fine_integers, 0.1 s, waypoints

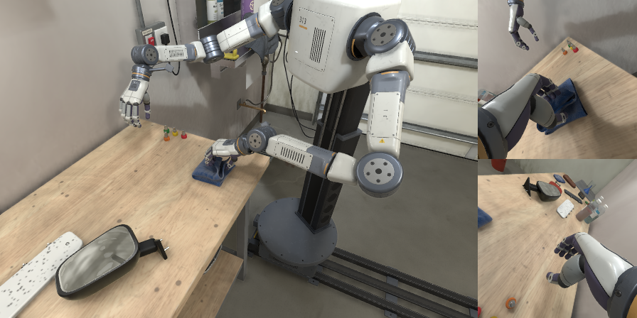R 658 -225 151, 4 3 -100, 71 70 5, 46, tips 15 16 124, 21 77 125, 4 77 125, -13 78 122, -28 80 109. L 463 7 44, 16 -20 -97, -57 78 -26, 40, tips 15 -19 124, 21 -75 125, 4 -73 125, -12 -73 122, -28 -77 110. Base. Camera 756 673 671, -37 -67 -64, -88 48 0
65776,-22464,15121,12073,28735,721,4632,1522,1591,12447,2062,7745,12528,404,7701,12542,-1286,7754,12153,-2765,7957,10894,46331,713,4351,-9375,28812,-3717,4038,1538,-1878,12398,2062,-7506,12536,404,-7326,12517,-1241,-7333,12181,-2756,-7705,10965,0,0,0

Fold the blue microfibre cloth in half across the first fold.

65689,-22374,15152,12071,28734,729,4583,1535,1605,12430,2059,7762,12530,406,7735,12577,-1291,7759,12149,-2759,7963,10891,44265,3259,4644,-9498,29274,-2157,4217,1542,-1813,12399,2058,-7440,12538,384,-7563,12507,-1240,-7520,12141,-2803,-7763,10960,24,-18,-7
